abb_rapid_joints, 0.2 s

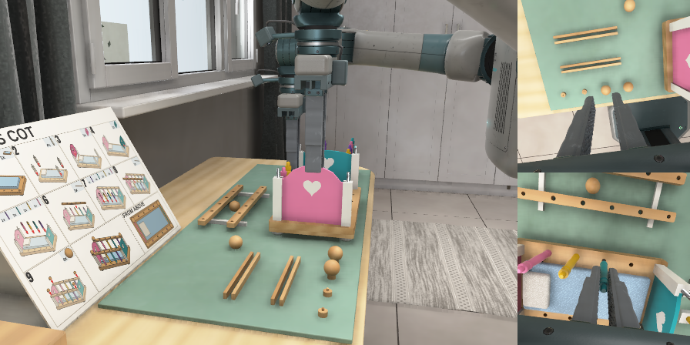R joints 95 28 -94 111 -86 87 -97, 540 -81 122, 0 0 -100, 1 -100 0, 12. L joints 119 54 -107 132 107 -85 74, 442 257 206, 0 0 -100, 0 -100 0, 26. Torso joints 580. Base. Camera 343 985 374, 25 -94 -24, -97 -25 0
T_ROB_R: MoveAbsJ [95.5,28.0,-93.6,111.0,-85.9,87.2,-97.5], vmax, fine, tool0;
T_ROB_R: g_MoveTo 11.7;
T_ROB_L: MoveAbsJ [119.4,54.4,-106.7,131.5,107.5,-84.8,73.9], vmax, fine, tool0;
T_ROB_L: g_MoveTo 26.2;
Set_torso [580.2];
Set_base [0.0,0.0,0.0];

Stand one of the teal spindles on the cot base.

T_ROB_R: MoveAbsJ [95.4,28.0,-94.1,111.0,-86.1,86.7,-97.6], vmax, fine, tool0;
T_ROB_R: g_MoveTo 0.0;
Set_base [0.0,0.1,0.0];
